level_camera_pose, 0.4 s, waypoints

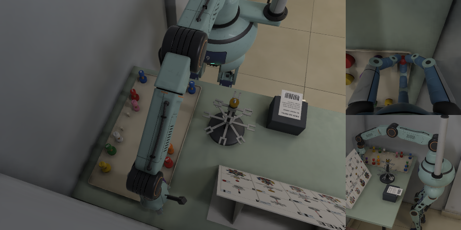R -107 872 117, 2 100 -5, -70 -3 -71, 10, tips 0 -14 146, 10 6 146, -11 7 146. Base. Camera 1677, -6 89 45, 100 7 0
R473718279502600495430497429010t500500500i500500500m500500500 B500500500

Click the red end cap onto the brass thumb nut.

R482702284502600495430497429000t500516492i481488487m519488487
